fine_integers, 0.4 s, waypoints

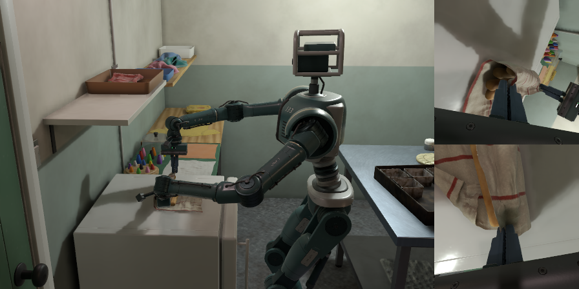R 603 -42 67, -1 11 -99, 100 9 0, 2. L 600 207 54, 25 -78 -58, 18 -55 82, 2. Base. Camera 203 1672 773, 12 -94 -32, -99 -12 0
60337,-4187,6661,-20607,-22618,-1067,175,59954,20728,5396,21647,3390,1707,178,0,0,0

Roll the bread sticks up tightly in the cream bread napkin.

59097,-4445,6292,-20599,-22623,-1081,207,58760,21044,5251,21649,3388,1699,114,-4,-3,-5
